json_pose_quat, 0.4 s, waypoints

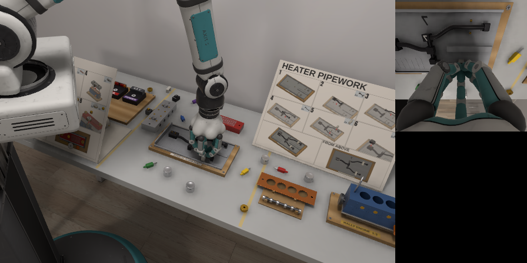R 504 18 48, 1 1 -100, -12 -99 -1, 5, tips 0 -10 146, 10 -2 146, 7 10 147, -6 7 145, -12 -4 148. Base. Camera 208 -659 733, 28 72 -64, 95 -32 6
{"arm": {"position": [0.504, 0.018, 0.048], "rotation": [0.003, -0.998, 0.060, -0.004], "gripper": 0.005, "thumb": [0.000, -0.010, 0.146], "index": [0.010, -0.002, 0.146], "middle": [0.007, 0.010, 0.147], "ring": [-0.006, 0.007, 0.145], "little": [-0.012, -0.004, 0.148]}, "base": [0.000, 0.000, 0.000]}

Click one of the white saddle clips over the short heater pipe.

{"arm": {"position": [0.500, 0.017, 0.024], "rotation": [0.002, -0.998, 0.061, -0.003], "thumb": [0.000, -0.011, 0.147], "index": [0.010, -0.003, 0.146], "middle": [0.006, 0.008, 0.146], "ring": [-0.006, 0.009, 0.146], "little": [-0.009, -0.003, 0.146]}}
